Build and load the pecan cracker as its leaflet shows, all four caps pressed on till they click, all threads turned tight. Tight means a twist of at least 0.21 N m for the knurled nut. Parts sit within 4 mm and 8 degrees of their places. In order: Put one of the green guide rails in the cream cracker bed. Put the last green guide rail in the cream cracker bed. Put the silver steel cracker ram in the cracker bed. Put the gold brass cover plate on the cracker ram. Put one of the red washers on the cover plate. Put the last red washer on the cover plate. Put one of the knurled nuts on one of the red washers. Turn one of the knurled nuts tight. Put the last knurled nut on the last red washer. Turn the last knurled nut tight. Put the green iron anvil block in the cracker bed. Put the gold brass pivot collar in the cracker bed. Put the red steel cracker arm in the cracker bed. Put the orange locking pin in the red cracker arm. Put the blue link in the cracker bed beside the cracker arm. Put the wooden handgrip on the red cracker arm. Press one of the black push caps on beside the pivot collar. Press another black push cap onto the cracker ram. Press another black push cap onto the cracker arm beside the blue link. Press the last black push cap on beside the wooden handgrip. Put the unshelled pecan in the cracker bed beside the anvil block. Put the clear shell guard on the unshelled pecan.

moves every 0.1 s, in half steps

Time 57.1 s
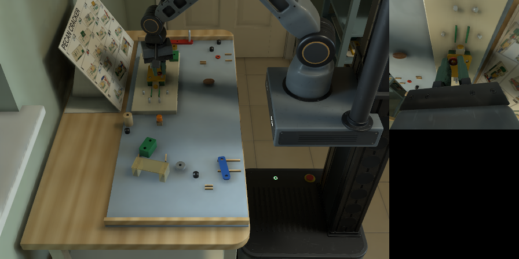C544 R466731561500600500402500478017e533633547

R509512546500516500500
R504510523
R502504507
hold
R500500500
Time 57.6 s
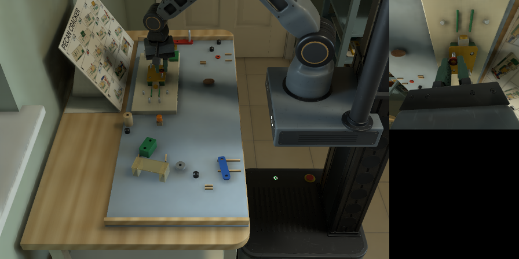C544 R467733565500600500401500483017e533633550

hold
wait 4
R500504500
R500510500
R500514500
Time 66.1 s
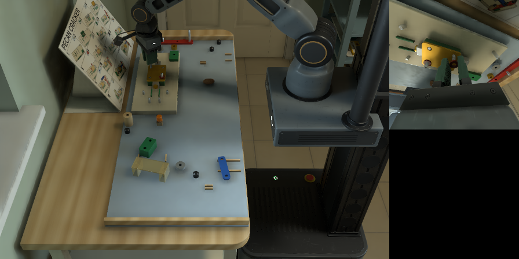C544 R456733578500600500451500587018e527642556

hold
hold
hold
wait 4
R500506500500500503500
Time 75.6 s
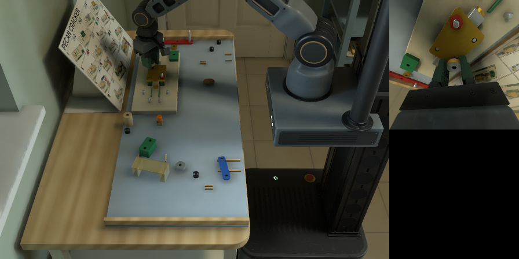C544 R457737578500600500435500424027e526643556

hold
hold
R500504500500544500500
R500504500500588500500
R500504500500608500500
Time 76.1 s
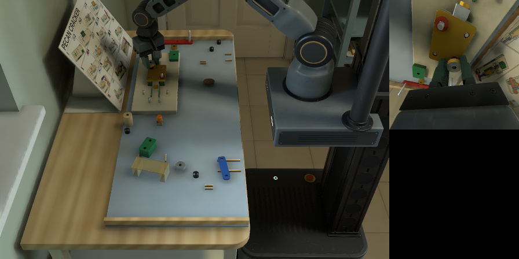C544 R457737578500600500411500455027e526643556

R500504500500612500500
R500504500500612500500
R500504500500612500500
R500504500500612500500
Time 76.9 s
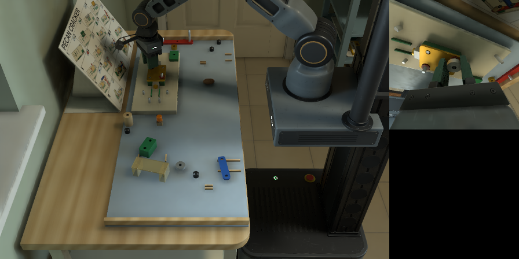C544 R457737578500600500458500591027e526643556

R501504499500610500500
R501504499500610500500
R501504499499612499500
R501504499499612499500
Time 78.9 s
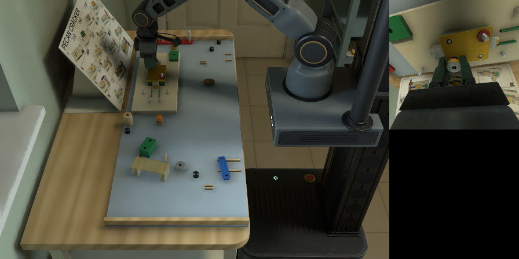C544 R457737578500600500498500400027e526644556

hold
hold
R500502500500500500510
R500502500500500500508
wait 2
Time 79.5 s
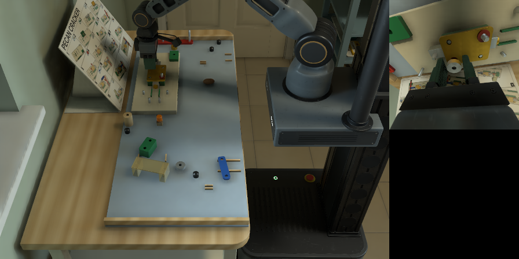C544 R457737578500600500498500400035e526644556

R500500500500492500500
R500500500500456500500
R500500500500416500500
R499498499500396500500
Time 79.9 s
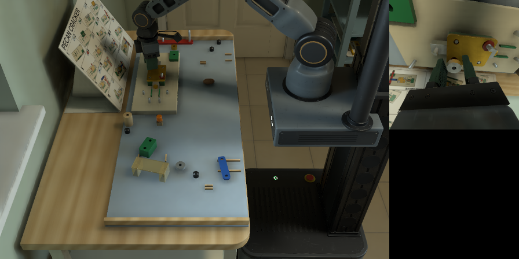C544 R457737578500600500537500407035e526644556

R500498500500392500500
R500500500500392500500
R500500500500392500500
R500500500499392501500
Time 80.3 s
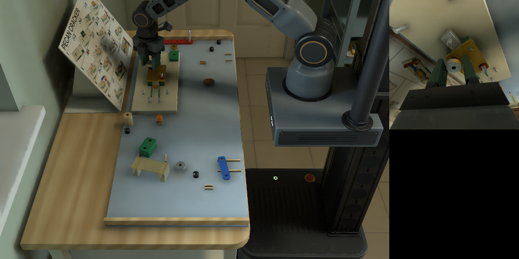C544 R457737578500600500592500461035e526644556

R500500500499392501500
R500500500500392500500
R500500500500392500500
R500500500500392500500
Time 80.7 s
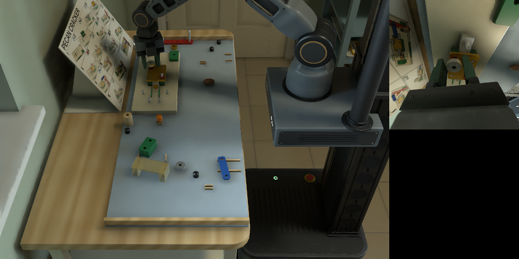C544 R457737578500600500593500538035e526644556

R500500500500394500500
R500500500500394500500
R500500500500392500500
R500500500500392500500
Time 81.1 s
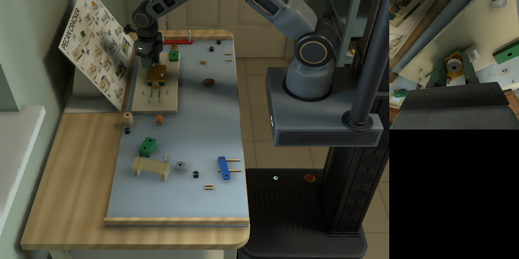C544 R457737578500600500539500592035e526644556

R500500500500392500500
R500500500500392500500
R500500500500390500500
R500500500500392500500
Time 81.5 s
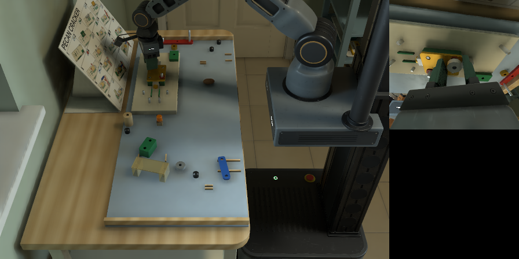C544 R457737578500600500463500593035e526644556

R500500500500392500500
R500500500500392500500
R500500500500392500500
R500500500500392500500
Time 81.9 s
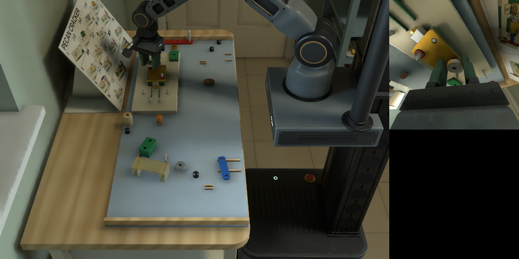C544 R457737578500600500408500539035e526644556

R500500500499392501500
R500500500499392501500
R500500500500394500500
R500500500500392500500
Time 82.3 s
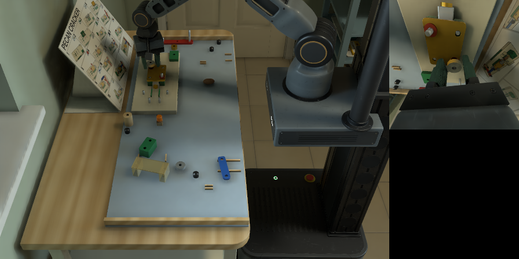C544 R457737578500600500407500463035e526644556

R500500500500400500500
R500500500500436500500
R500500500
R500500500500496500500
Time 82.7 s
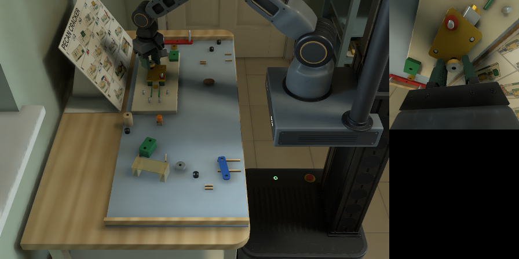C544 R457737578500600500428500430035e526644556

R500500500500500500465
hold
hold
hold
hold
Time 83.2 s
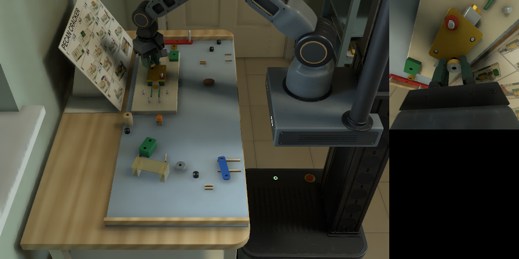C544 R457737578500600500428500431027e526644556

hold
hold
hold
R500500500500544500500
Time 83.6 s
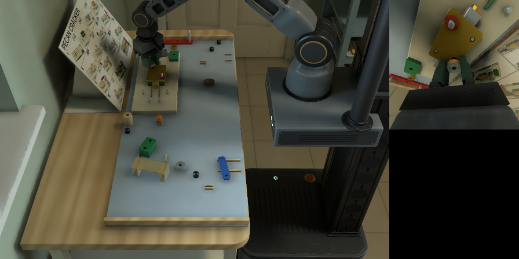C544 R457737578500600500426500432026e526644556

R500500500500588500500
R500500500500608500500
R500500500500608500500
R500500500500608500500
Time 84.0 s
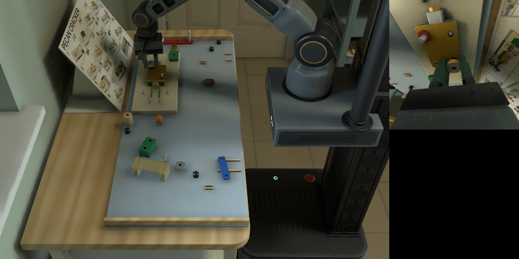C544 R457737578500600500400500503026e526644556

R500498500500608500500
R500498500501608499500
R501498501501608499500
R501498501500608500500
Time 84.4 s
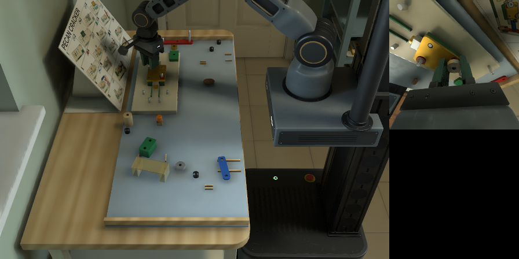C544 R457737578500600500431500572026e526644556

R501498501500608500500
R503498500501610499500
R503498500501608499500
R501498499500608500500
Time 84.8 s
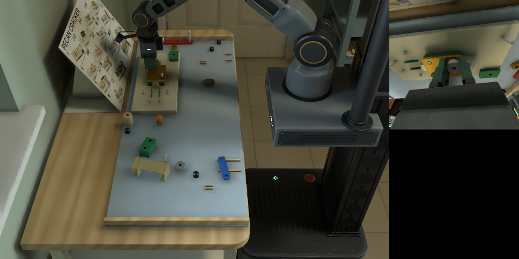C544 R457737578499600500502500600026e526644556

R501498499501608499500
R501498499500608497500
R501498499499608499500
R501498499500608500500
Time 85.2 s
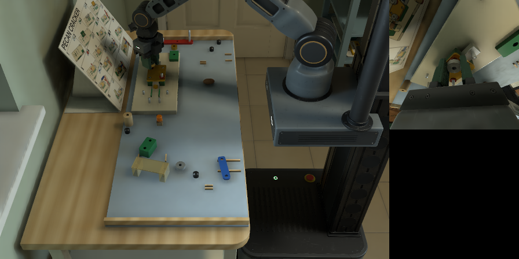C544 R457737578500600500573500569026e526644556

R501498499500608500500
R501498499499608499500
R501498499499608499500
R501498499499608499500
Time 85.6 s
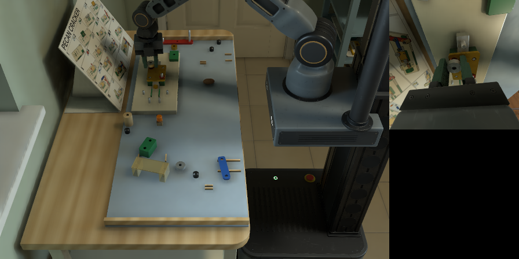C544 R457737578500600500600500497026e526644556

R501498499499608499500
R500498497499608499500
R500498497499608499500
R500498497499608499500
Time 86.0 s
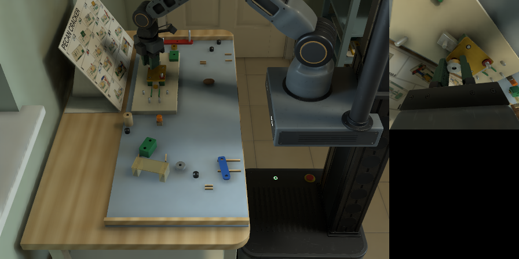C544 R457737578500600500569500428026e526644556

R500498497499608499500
R499498499499608499500
R499498499499602499500
R499498499500566500500
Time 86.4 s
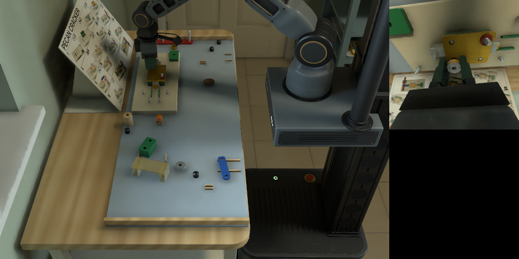C544 R457737578500600500502500400026e526644556

hold
hold
hold
R499498499500500500510
R499498499500500500509
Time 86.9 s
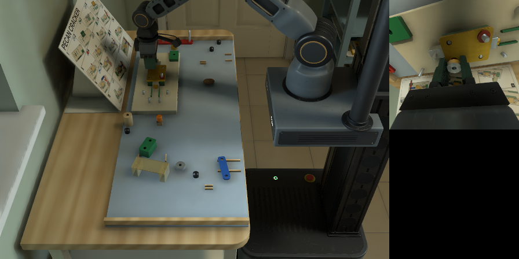C544 R457737578500600500497500400026e526644556

hold
hold
hold
R500498500
